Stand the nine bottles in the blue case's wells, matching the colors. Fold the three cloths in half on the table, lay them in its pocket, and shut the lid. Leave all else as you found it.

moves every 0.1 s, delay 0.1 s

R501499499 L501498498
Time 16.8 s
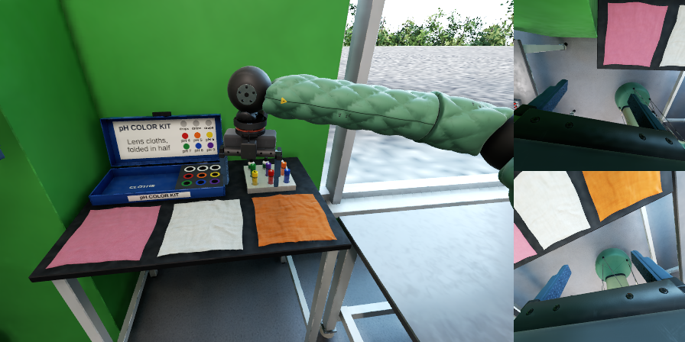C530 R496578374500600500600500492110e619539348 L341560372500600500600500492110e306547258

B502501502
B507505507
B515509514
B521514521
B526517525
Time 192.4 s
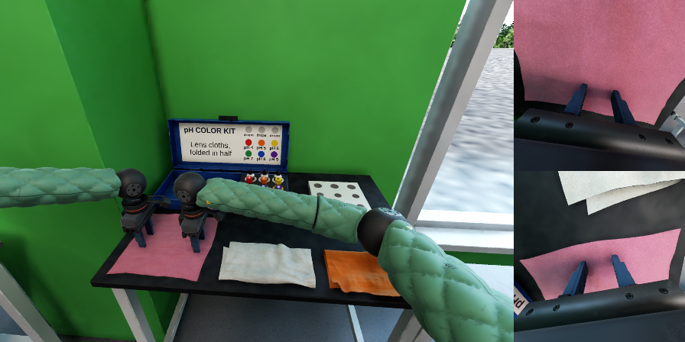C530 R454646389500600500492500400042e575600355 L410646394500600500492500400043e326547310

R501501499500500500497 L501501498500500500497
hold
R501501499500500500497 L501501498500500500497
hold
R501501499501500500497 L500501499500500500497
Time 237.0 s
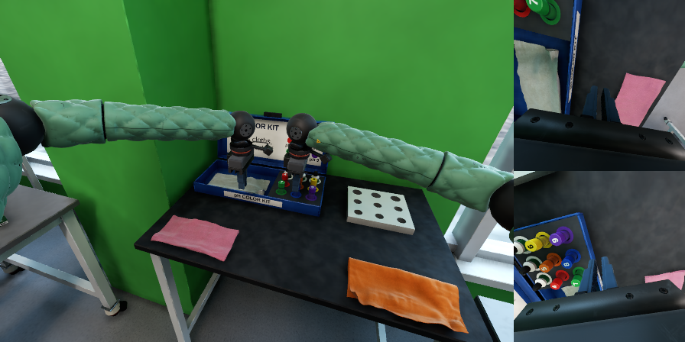C530 R535614415501600503468503405010e637571336 L490614418500600502468501405009e381534356

R529502458497500501500 L533502459
R534503460 L536504461
R537504464 L537504464e528503512
R538505467 L538504466e532503513
R539506470 L539504468e533505513
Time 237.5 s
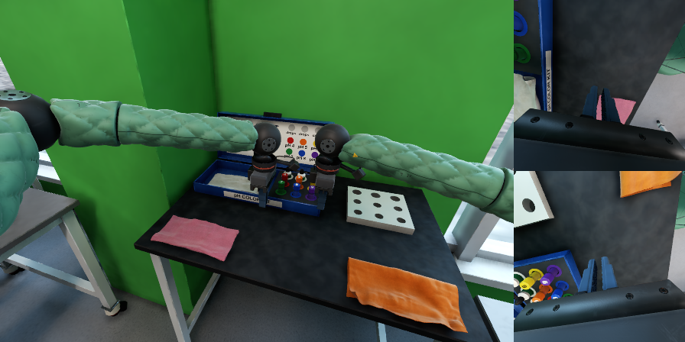C530 R552616394500600501468501405010e656572319 L508616397500600501468500405009e392533361

R540506471 L539506467e536506513
R541506470 L539505467e537505512
R540505470 L538504467e537505511
R539505471 L538505467e538505510
R540505472 L538505467
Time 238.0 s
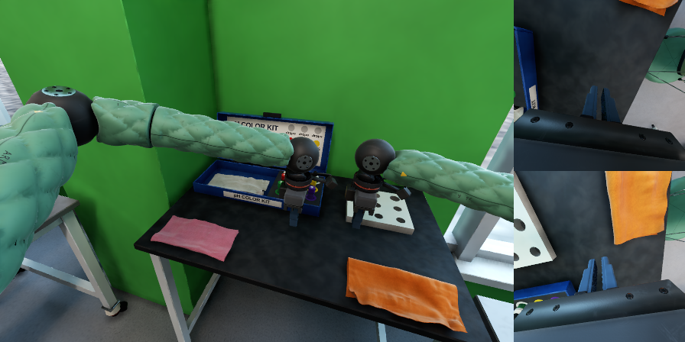C530 R574620379499600500468500405010e673572296 L530619380500600500468500405009e410534366

R540505472 L538505468
R540505471 L538505468
R540505470 L539506466e544507506
R539505472 L537505467e544505504
R539505472 L537505468e545507503
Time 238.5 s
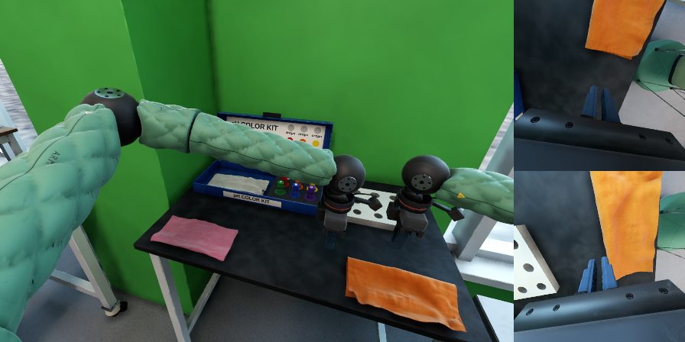C530 R596623364499600500468500405010e685570271 L551623362500600500468500405009e431535370

R540507471 L538507467e547510502
R536510473 L535509470e543513501
R527518480 L525517477e536516500
R515524489 L513525486
R505523496 L504525494
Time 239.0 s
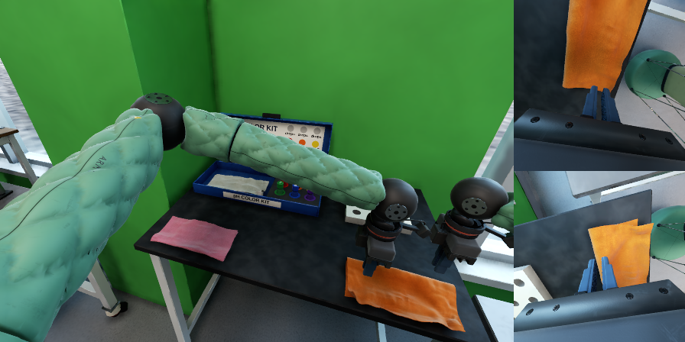C530 R614631351499600500468500405010e690567251 L568630348499600500468500405009e449540371

R500518499 L500518498
R499508499 L498508499
L499502498
R499498498
hold
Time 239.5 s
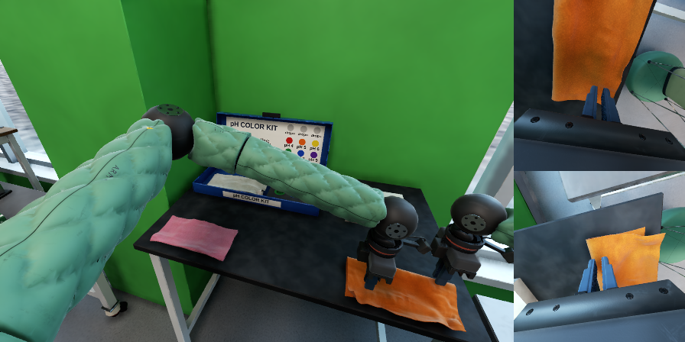C530 R615638350500600500468500405010e691568250 L569637347500600500468500405009e451543370

hold
hold
R498498500 L498499500
R498498500 L497499500
R498498500
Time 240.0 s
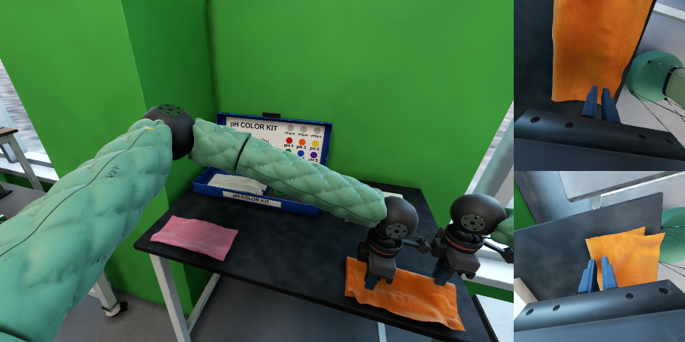C530 R615638351500600500468500405010e690568251 L568637347500600500468500405009e450543371

hold
hold
R499499499 L499501499500500500497
L498505499
L497508499
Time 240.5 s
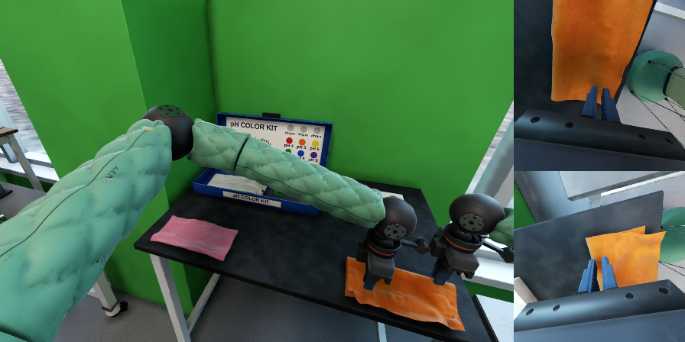C530 R615638351500600500468500405010e690568251 L568638347500600500468500405009e450544371

L497509499
L495509498
L493507497500500500497
L490504496
L488501495e497500500
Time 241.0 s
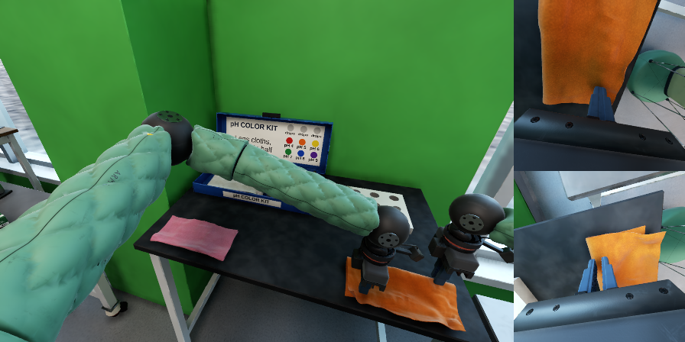C530 R615638351500600500468500405010e690568251 L565643346500600500468500405000e448547371

L488500494e497499500
L489500494e494504501
L489499494e494505501
L490499496e497503500
Re499502504 L493499497
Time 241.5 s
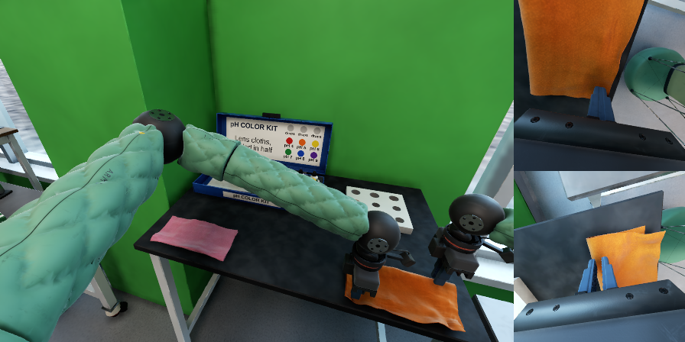C530 R615638351500600500468500405010e691568251 L560644344500600500468500405000e444545371

L495499497
hold
hold
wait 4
L500498498
hold
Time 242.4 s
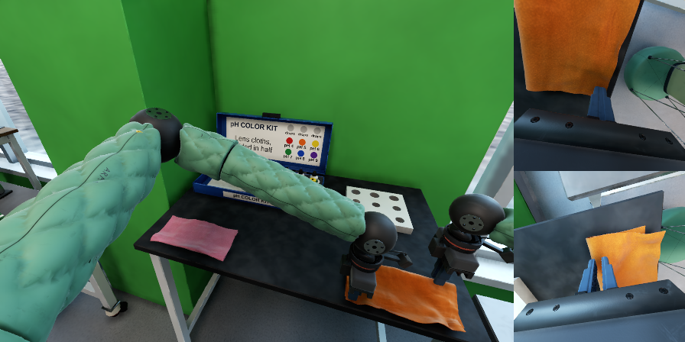C530 R615638351500600500468500405010e690568251 L559644343500600500468500405000e443545371

hold
hold
L499500499
L499501499
L499502499
L499502499
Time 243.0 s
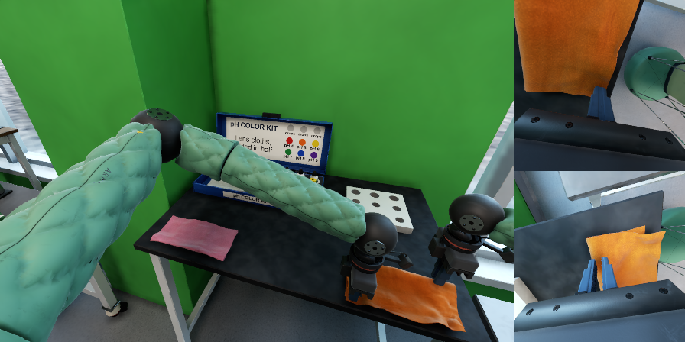C530 R615638351500600500468500405010e690568251 L559645343500600500468500405000e444546371

L499502499
hold
L499501499
L499500499
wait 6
L499499499
hold
hold
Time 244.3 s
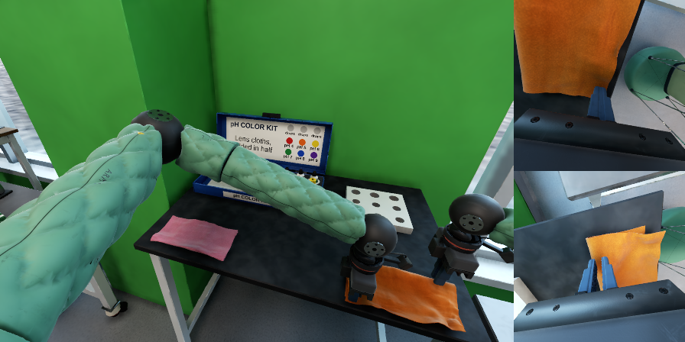C530 R615638351500600500468500405010e691568251 L559645343500600500468500405000e444546371

L499500499
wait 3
L499499499
hold
hold
R499498499500500500525 L499492499500500500536
R499499499 L499484500
L501476502
R499500499 L505472506
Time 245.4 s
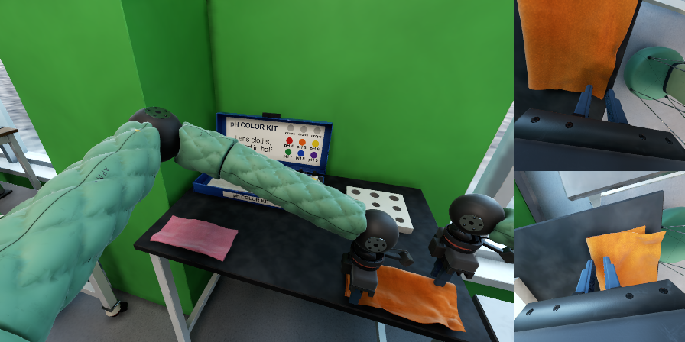C530 R615638351499600500468500405035e690568251 L559640344500600500468500405036e443543371

L511480513
R499500500 L517491520e516500499
R499500500 L519497523
R499500500 L519498525
R499500499 L519499524
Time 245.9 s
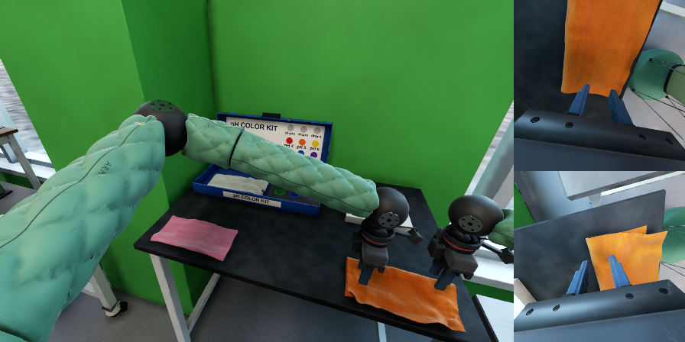C530 R615639351499600500468500405035e690568251 L568634355499600500468499405036e448542371

R499500499 L519499523
L516502519
R499499499 L512506515
R499499499 L506508509e513509499
L502508505
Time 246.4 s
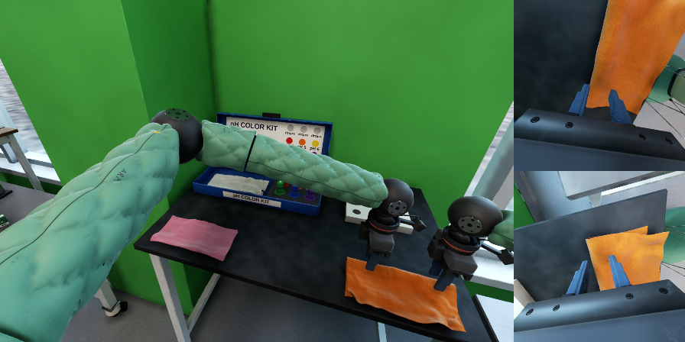C530 R615640351499600500468500405035e690569251 L576637364499600500468499405036e455545370

L500505501
hold
hold
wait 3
R500499499
hold
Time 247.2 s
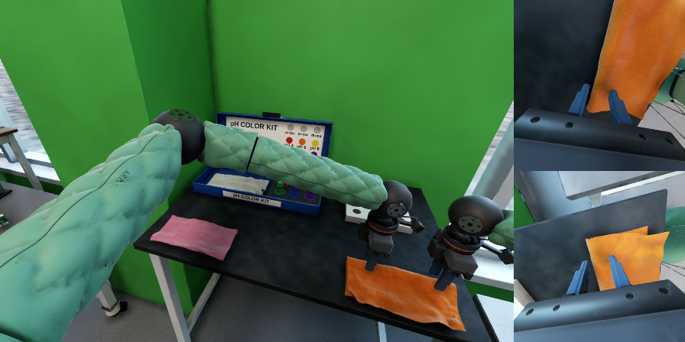C530 R615639351499600500468500405035e690568251 L576639365500600500468500405036e455546370

hold
hold
R499500499 L499501499
R499505499 L499505499
R499508499 L499509499
R499509499 L499509499
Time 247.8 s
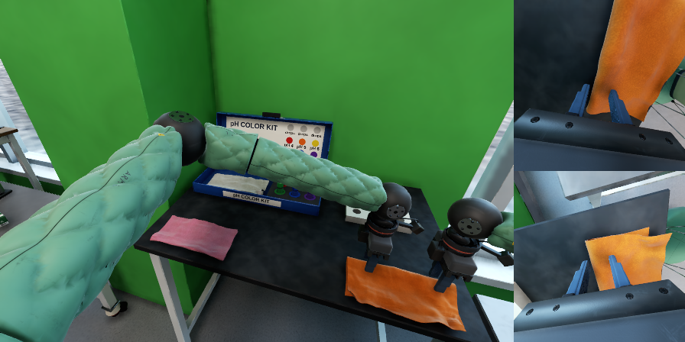C530 R615642351499600500468500405035e690569251 L576641365499600500468500405036e455548370

R499508499 L499508499
R499507499 L499506499
R498505499 L499505499
R498503499 L499503499
R499502499 L499502500
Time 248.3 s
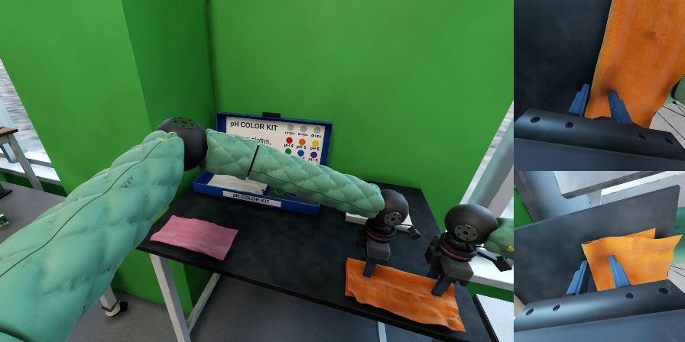C530 R615645351500600500468500405035e690570252 L576645365500600500468500405036e456550371

hold
R499501499 L499502499
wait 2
R498501498501500500495 L499501499501500500495
R498501497 L499501498
R497501496500500500495 L498501497
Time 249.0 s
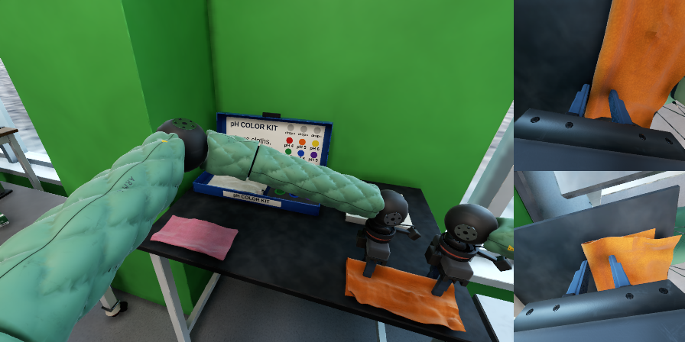C530 R615645351499600500468500405035e690570251 L576645365499600500468500405034e456551371

R498500496500501500495 L498501497501500499495
R498500497500500500495
R498500498501500500495 L499501499500500500495
hold
R499500499500500500497 L499500499500500500497
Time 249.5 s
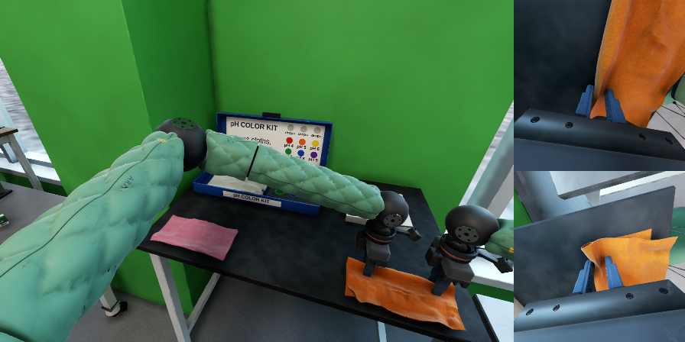C530 R615645350499600500468500405021e690570251 L576645364499600500468499405022e456551371

hold
R499500500
hold
hold
R499500500501500499495 L499500500501500500495
L499501500
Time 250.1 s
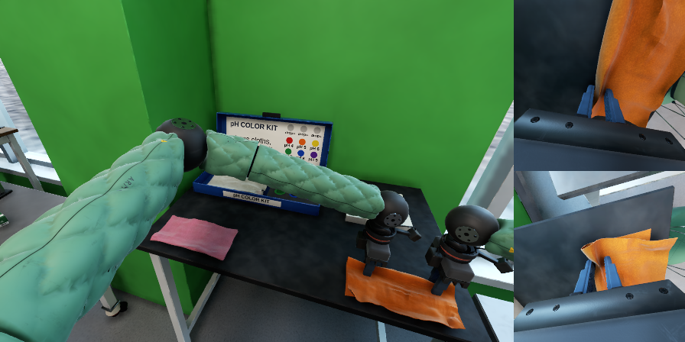C530 R614645350499600500468499405017e690570251 L576645364499600500468499405016e456551371

R500501500500500500495 L499501499500500500495
hold
R500500500501500500496 L499501499500500500497
hold
R500501500500500499497 L499501498500500500497
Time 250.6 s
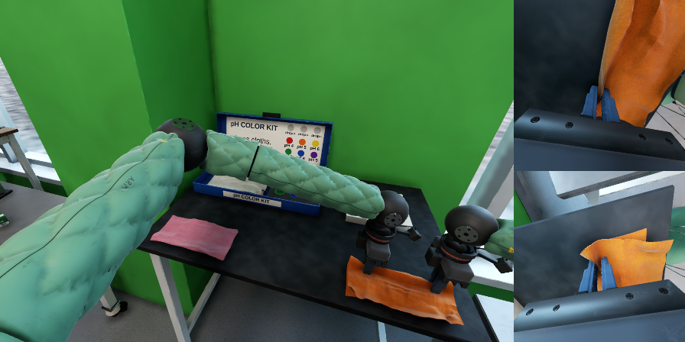C530 R614645350499600500468500405009e690570251 L576645364499600500468500405009e456551371

R500500500
R500500500501500500497 L499501499500500500497
R500500499501500500500
hold
hold
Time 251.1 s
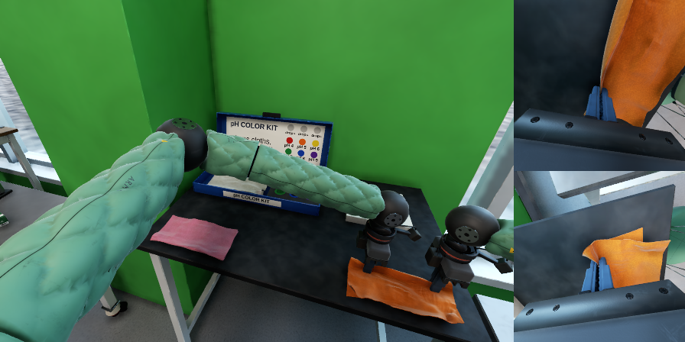C530 R614645350499600500468500405003e690570251 L576645364499600500468500405002e456551371

R500501499
R500501499500500499504 L499501498500500500504
hold
R501500499
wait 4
R500490499 L498490498
R499478498 L497478497
R497465497 L496465496e498483499
R496457497 L495458496e496479499
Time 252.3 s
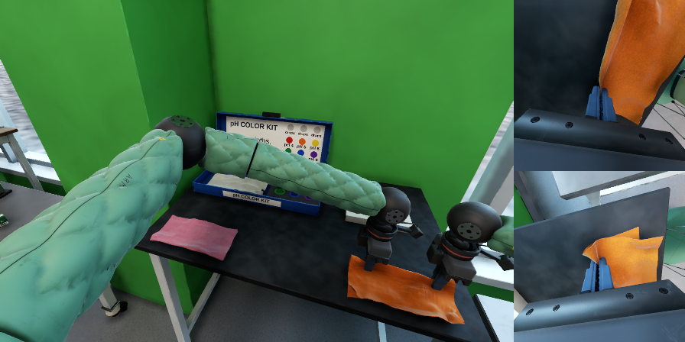C530 R614639349500600500468500405003e690568249 L576639363500600500468499405002e454546370

R494454497 L494454497e494480499
R492455499 L492454498e494479498
R486458503 L486458501500500500500
R479462508 L480461506
R471471512 L471471511
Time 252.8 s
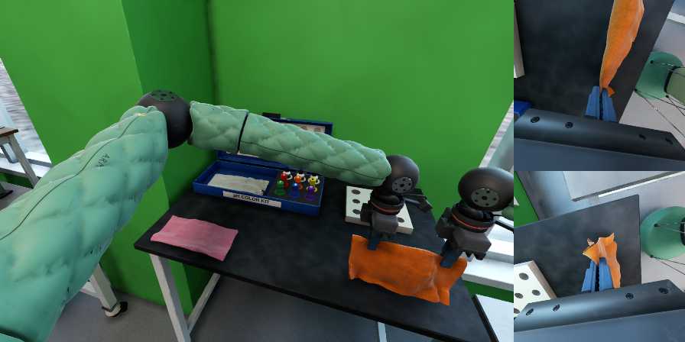C530 R609616350500600501468500405003e690565256 L571616364500600500468500405002e445533370

R465479515 L465479515501500500500e470490499
R461486518501500500500e486504545 L461486518502500500500e467493499
R460491519502500499500e484504546 L460490518502500500500e465498499
R460494518502500499500e482506545 L460494518501500500500e466501498
R460494518502500500500e480507544 L460495518501500500500e466502497
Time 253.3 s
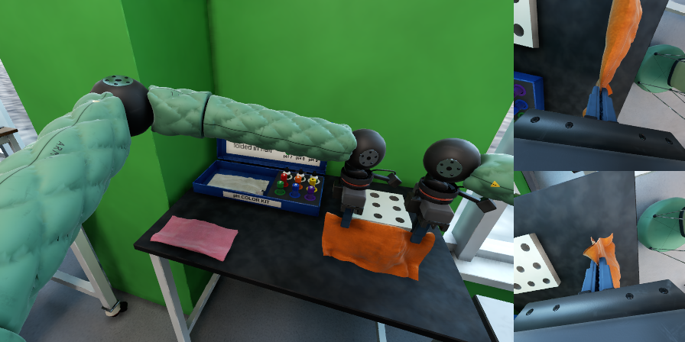C530 R590608359501600502468502405003e683567278 L552608372501600502468502405002e425529368

R460494519e478506545 L460494519502500500500e464502496
R460494519501500500500 L460494519e465502495
R459494519502500499500 L459494519501500500500e466503494
R460493519 L460493518501500500500e466503493
R461494518 L460493518502500500500e469505493
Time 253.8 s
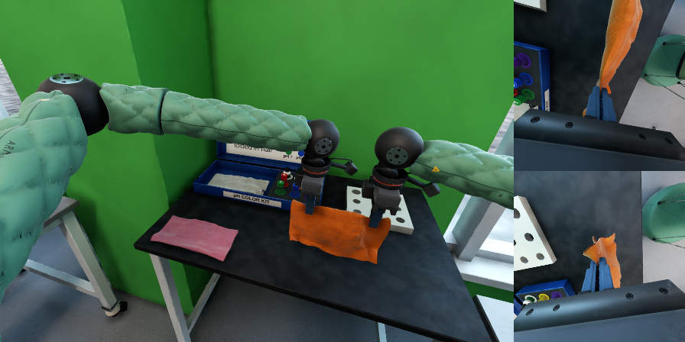C530 R569605370502600504468505405003e670568302 L531606383501600504468504405002e404528364

R461494518502500500500 L461494519e469504492
R460494519 L460495519501500500500e469504491
R460494519 L460494519501500500500e469504490
R460494519501500499500 L460494519502500500500e471506490
R460494519502500499500 L460494519e471506489
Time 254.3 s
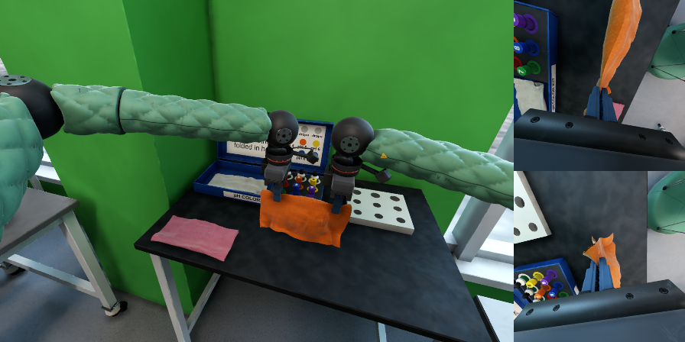C530 R548603381502600506468506405003e654568321 L510603394502600506468507406002e386528357

R460494518 L460494518501500500500e473506489
R463494516502500500500 L463494517501500500500e476507490
R478496510 L477496510e486504494
R493498503 L492498503501500500500
hold
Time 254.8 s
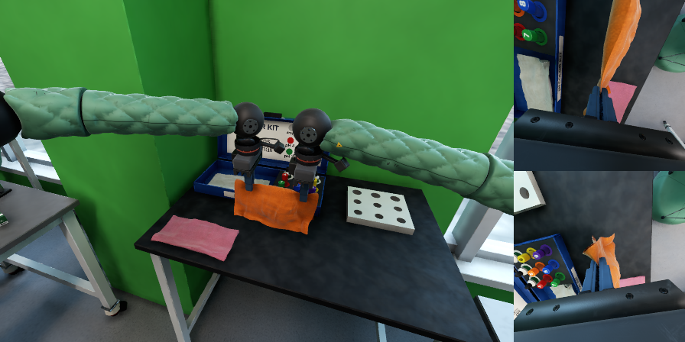C530 R532601389503600508468509406003e643567332 L494601402503600508468508406002e376529352

hold
hold
hold
R500498499
hold
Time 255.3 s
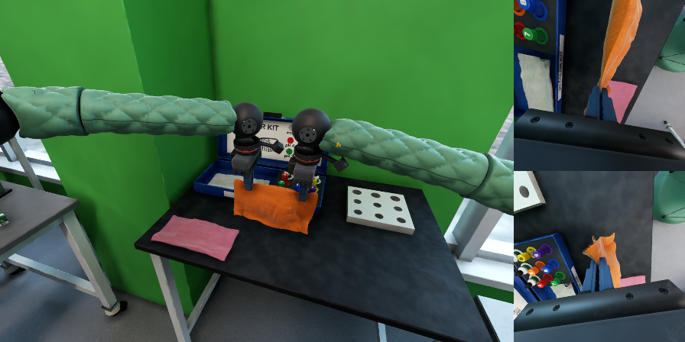C530 R532601389502600509468509406003e643567332 L493601402502600508468509406002e375529352

hold
hold
L500498499
hold
R491498503 L491497503
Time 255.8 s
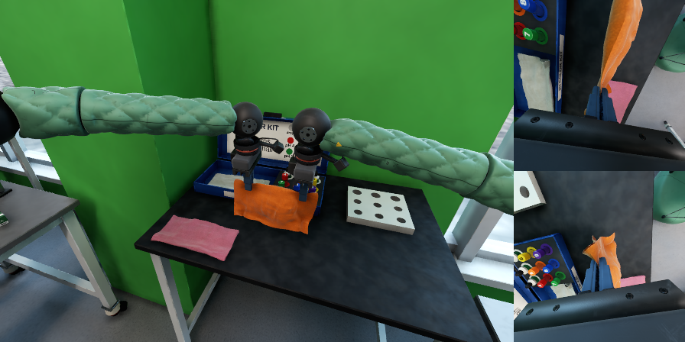C530 R532601389502600509468509406003e643567332 L494601402502600508468509406002e375529352

R475496511 L475495511501500500500
R463494518501500499500 L462494518
R458494520 L457495520501500499500e478506488
R460494519502500499500 L459495519e479506488
R461494518 L460493519502500500500e480506488
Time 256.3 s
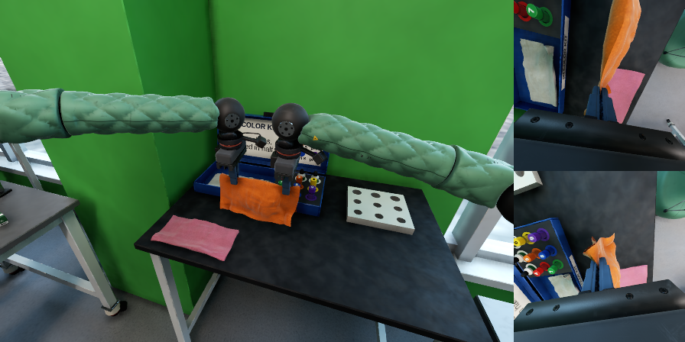C530 R517599397503600509468510406003e626566343 L478599410503599509468510406002e364530345

R462494518502500500500 L461493518e483505489
R461494519502500500500 L461493519502500500500
R463494521502500500500 L463494521502500500500
R466494524503500499500 L465494525503499500500
R473495530503500499500 L472494530503499500500e498506500
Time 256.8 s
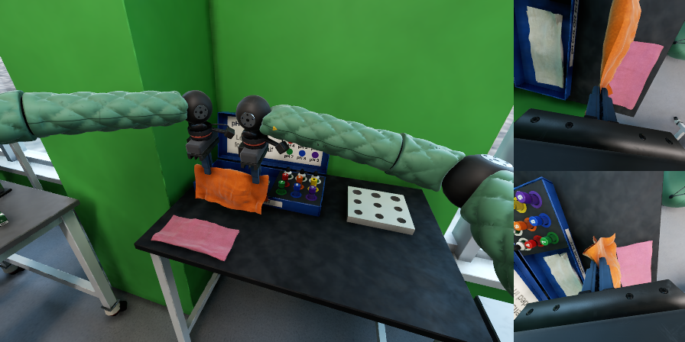C530 R495597409504599512468513406003e605562353 L457597422504599512468513406002e353533338

R482495536503500499500 L481495535503500500500e508505508
R493496541503500500500 L492496540503500500500e517505515
R503497543504500500500 L502497543504500500500e525506521
R511498544504500499500 L510497543504500500500e531505524
R515498543504500499500 L514497542504500499500e534505525
